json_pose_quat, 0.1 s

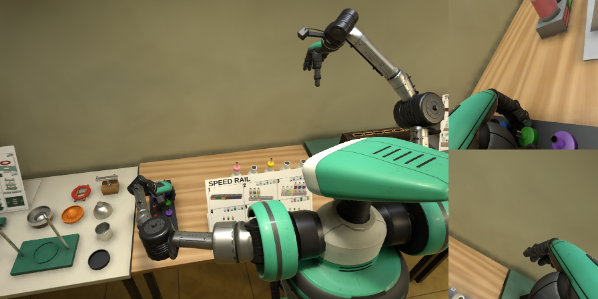R 496 -58 606, 0 0 -100, 100 -9 0, 96, tips 15 -12 123, 21 106 124, 4 106 125, -13 107 122, -28 104 102. L 490 502 45, 1 0 -100, -68 74 0, 20, tips 15 -28 124, 24 -62 126, 6 -64 125, -10 -40 64, -21 -39 58. Base. Camera -334 378 1049, 74 -12 -66, -16 -99 0
{"right": {"position": [0.496, -0.058, 0.606], "rotation": [0.001, -0.737, -0.675, 0.002], "gripper": 0.096, "thumb": [0.015, -0.012, 0.123], "index": [0.021, 0.106, 0.124], "middle": [0.004, 0.106, 0.125], "ring": [-0.013, 0.107, 0.122], "little": [-0.028, 0.104, 0.102]}, "left": {"position": [0.490, 0.502, 0.045], "rotation": [0.003, -0.363, 0.932, 0.000], "gripper": 0.020, "thumb": [0.015, -0.028, 0.124], "index": [0.024, -0.062, 0.126], "middle": [0.006, -0.064, 0.125], "ring": [-0.010, -0.040, 0.064], "little": [-0.021, -0.039, 0.058]}, "base": [0.000, 0.000, 0.000]}

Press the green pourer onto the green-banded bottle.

{"left": {"position": [0.490, 0.503, 0.050], "gripper": 0.005, "thumb": [0.017, -0.048, 0.118], "index": [0.022, -0.050, 0.122], "middle": [0.005, -0.056, 0.122], "ring": [-0.010, -0.040, 0.061], "little": [-0.021, -0.039, 0.057]}}
